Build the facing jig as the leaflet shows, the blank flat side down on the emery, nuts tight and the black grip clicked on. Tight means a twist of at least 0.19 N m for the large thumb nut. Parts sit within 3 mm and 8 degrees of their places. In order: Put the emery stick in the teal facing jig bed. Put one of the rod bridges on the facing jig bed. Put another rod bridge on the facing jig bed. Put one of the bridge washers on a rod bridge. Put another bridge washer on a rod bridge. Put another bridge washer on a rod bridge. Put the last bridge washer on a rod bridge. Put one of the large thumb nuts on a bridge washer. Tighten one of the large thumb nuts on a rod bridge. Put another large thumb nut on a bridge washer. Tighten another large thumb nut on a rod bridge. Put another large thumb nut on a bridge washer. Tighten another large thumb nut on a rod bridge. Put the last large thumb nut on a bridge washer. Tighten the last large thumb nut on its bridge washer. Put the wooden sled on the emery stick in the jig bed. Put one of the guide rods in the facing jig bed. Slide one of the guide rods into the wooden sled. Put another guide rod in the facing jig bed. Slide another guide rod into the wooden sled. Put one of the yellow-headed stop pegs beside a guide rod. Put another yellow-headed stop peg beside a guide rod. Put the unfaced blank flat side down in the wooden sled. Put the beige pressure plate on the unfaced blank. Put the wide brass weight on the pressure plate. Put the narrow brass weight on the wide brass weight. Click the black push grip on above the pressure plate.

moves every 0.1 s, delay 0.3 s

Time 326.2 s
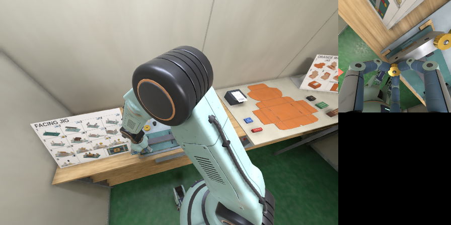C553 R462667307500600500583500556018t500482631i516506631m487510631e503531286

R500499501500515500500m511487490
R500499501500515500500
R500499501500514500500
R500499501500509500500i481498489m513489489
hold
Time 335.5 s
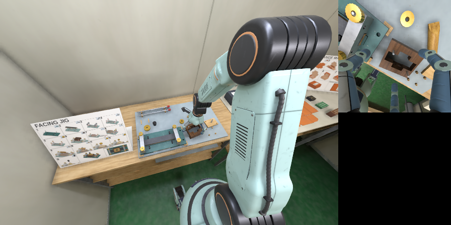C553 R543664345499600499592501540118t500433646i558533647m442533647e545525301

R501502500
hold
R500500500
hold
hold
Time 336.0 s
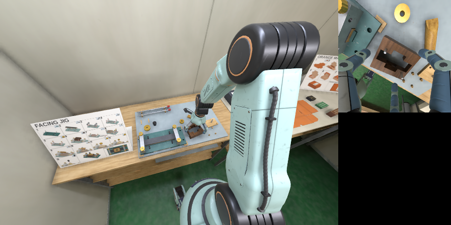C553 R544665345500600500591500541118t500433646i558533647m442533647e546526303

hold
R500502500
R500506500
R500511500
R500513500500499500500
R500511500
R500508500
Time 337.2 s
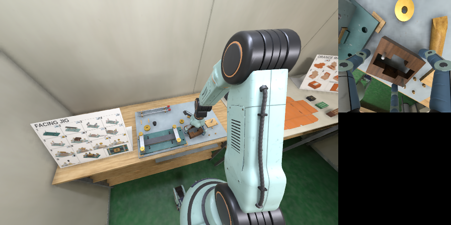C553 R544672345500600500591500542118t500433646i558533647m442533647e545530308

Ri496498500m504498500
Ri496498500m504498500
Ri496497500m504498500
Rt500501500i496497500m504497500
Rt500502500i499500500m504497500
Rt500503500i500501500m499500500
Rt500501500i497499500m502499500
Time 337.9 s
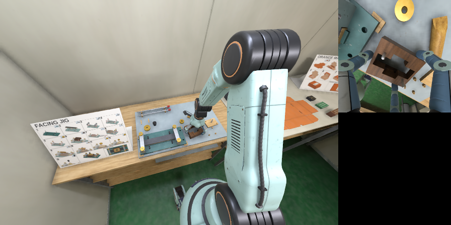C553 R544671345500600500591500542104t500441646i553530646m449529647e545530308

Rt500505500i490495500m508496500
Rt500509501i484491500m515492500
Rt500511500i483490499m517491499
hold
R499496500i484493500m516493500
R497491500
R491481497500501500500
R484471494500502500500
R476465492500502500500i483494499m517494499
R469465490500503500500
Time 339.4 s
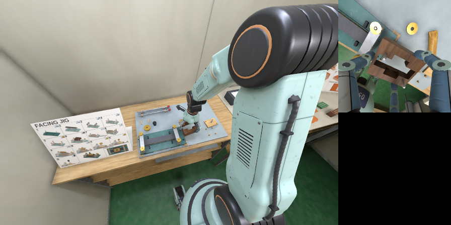C553 R525651339500600500593500536098t500444647i551527647m450527647e539518290

R452502485499504501500
R453508485500505501500
R457514486500504501500
R463521488500503501500
R470524491500503501500
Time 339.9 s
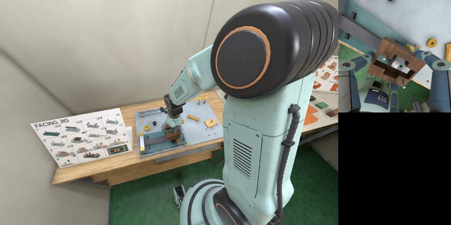C553 R502651331500600500596500529098t500444647i550528647m450528647e528519288

R482519494t500507500m518496499
R492512497
R498505499
R499502500
hold
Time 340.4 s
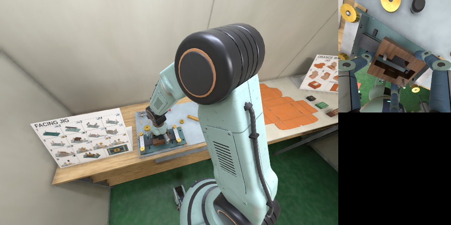C553 R486662326500600500597500524098t500445647i551528647m450528647e518526292

hold
hold
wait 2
R500501500t500506500i482495499
R499502499
R498505499
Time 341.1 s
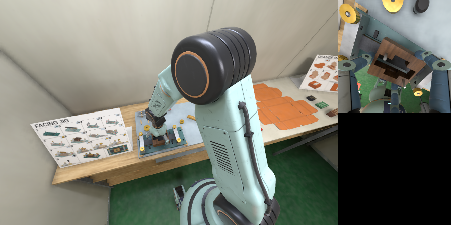C553 R486662326500600500597500524098t500445647i551528647m450529647e518526293

R499507499t500505500i482496499m518496499
R499507500
R500507500
R500506500
R500503500500501499500
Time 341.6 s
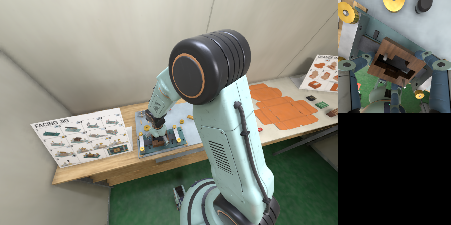C553 R485665326500600500597500525098t500445647i551529647m450529647e516528294

R500501500
hold
hold
Rt500503500i486496500m513496500
Rt500501500i495499500m505499500
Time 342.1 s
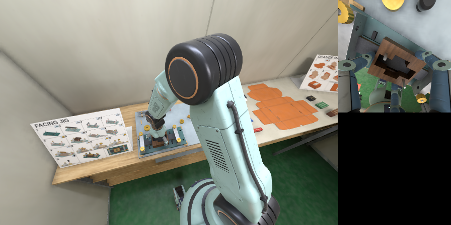C553 R485667326501600500597499524099t500444647i551529647m450529647e515529295

Rt500499500i501501500m499501500
Rt500497500i503502500m497502500
Rt500495500i504503500m496502500
Rt500491500i506504500m493504500
Ri504503500m495503500
Ri502501500
hold
Rt500499500i499500500
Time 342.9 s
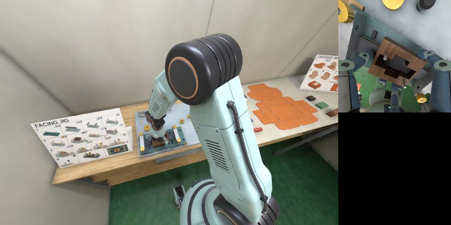C553 R485667326501600500597499524115t500436647i558533647m443533647e515529295

hold
R500498500
R500495500
R500491500
R500488500
R500491500
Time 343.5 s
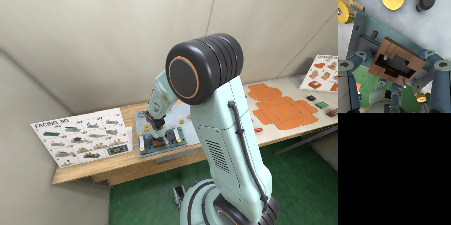C553 R485666326501600500597499524116t500434647i557533647m443533647e516528295

R500494500
R499497500
R500498500
R500499500
hold
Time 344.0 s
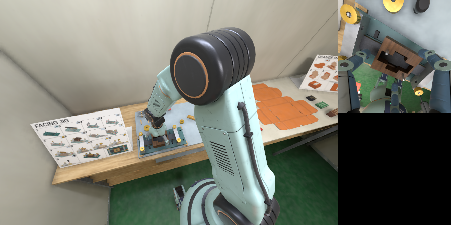C553 R485662326501600500597499524116t500434647i557533647m443533647e517526292

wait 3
R500498500t500512500i490494500m509494500
R500495500500499500500
R500489502500498500500i490494500m509494500
R500485504500497500500t500505500i490494500m509495500
R499485509500494500500i489494500m510495500
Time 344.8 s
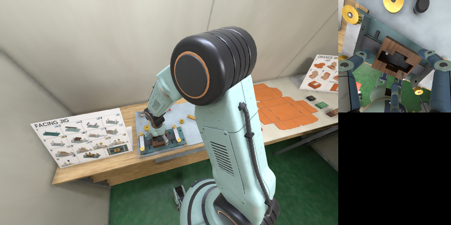C553 R485661326501600500597499524106t500440647i553530647m447531647e518525292

R498489514500490500500t500504500i489494500m510495500
R497494519500486500500t500506500i490494500m510494500
R497498522500483500500t500508500i490494500m510494500
R497501524500482500500t500511500i490494500m511494500
R497502524500482500500t500512500i489494500m511494500
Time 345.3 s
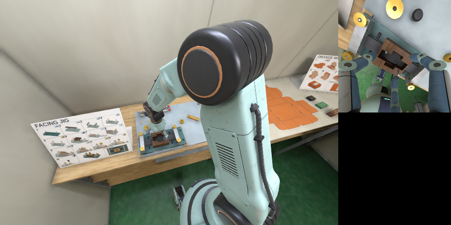C553 R484655331500600501593500536078t500449647i537522647m461523647e520524291

R497503523500483500500t500512500i489494500m511493500
R497505523500483500500t500513500i490494500m511493500
R497506523500482500500t500513500i495497500m506497500
R497506524501482500500t500513500i496498500m505497500
R497506523501483500500t500503499i495497498m506497498
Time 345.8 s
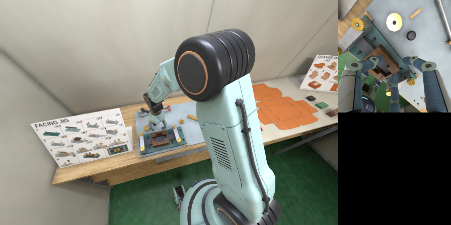C553 R482656345500600500574500567040t500467647i521512647m477513647e518529298

R497506523500483500500t500505500i499499500m502499500
R497506524500482500500m501500500
R497506523501482500500t500503500
R497507523501482500500
R497507523500483500500
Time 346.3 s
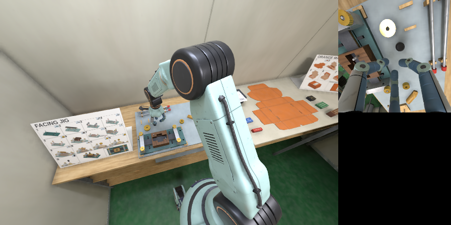C553 R481659356500600499550500586024t500478647i516509646m483510647e516537306

R497506524500482500500
R497506524501482500500
R497506523501483500500
R497507523500482500500
R497507523500482500500
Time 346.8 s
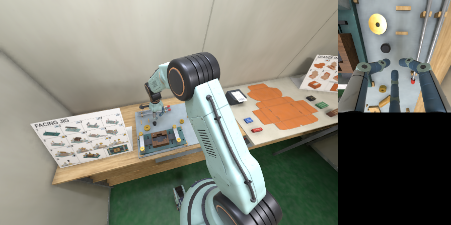C553 R479662369500600500518500598024t500480647i517510647m483510647e515546312

R497508523501483500500
R497509521501485500500
R498509516500488500500
R499507510500492500500
R500505504
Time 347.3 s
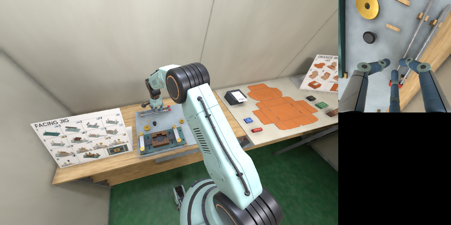C553 R477666382500600500486500599024t500480647i517510647m483510647e513557319

R500502501
R500501500
hold
R500501500
hold
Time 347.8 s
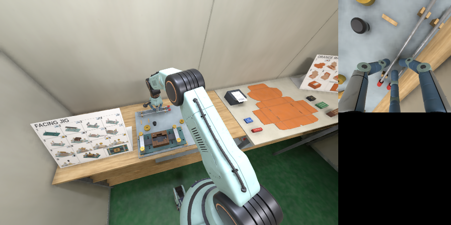C553 R477669385500600500476500597024t500480647i517510647m483510647e513560321

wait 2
R499502501500499500500
R499505501
R499510501500499500500
R499514501
R500512501
R500508500
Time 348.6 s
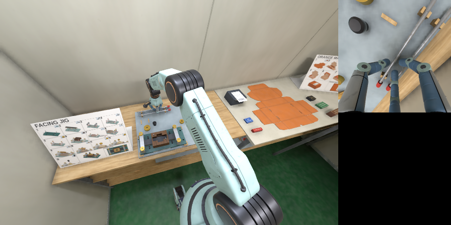C553 R477671386500600500475500597024t500480647i517510647m483510647e512562322

R500504500
hold
hold
Rt500502500i498499500m502499500
Rt500503500
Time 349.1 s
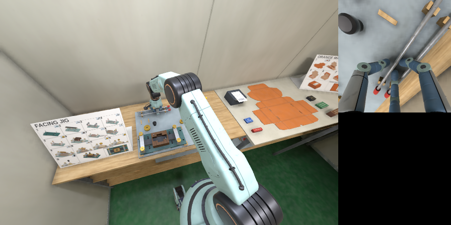C553 R476675386500600500475500597024t500480647i517510647m483510647e512565323

Rm502498500
Rt500503500i498499500m502498500
Rt500503500i498499500
Rt500503500i498499500
Rt500503500
Rt500503500
Rt500503500
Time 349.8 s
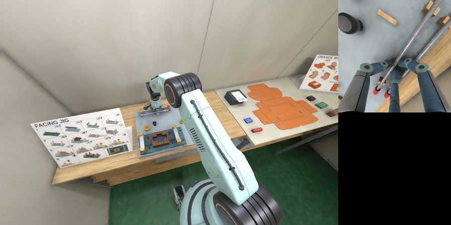C553 R476675386500600500475500597016t500485647i515508647m486508647e512565323

Rt500503500i499499500
Rt500503500i498499499m501499499
Rt500504499i497498499m502499499
hold
R500496500m502498499
R501490500i499497499
R505484498i500497499m502497499
R513480495i501497499m501497499
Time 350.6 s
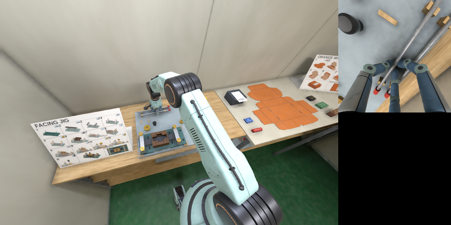C553 R477675386500600500475500597013t500487648i512508647m487508647e512564322

R525481490
R537485484
R544488481
R547489480500501500500
R548489480
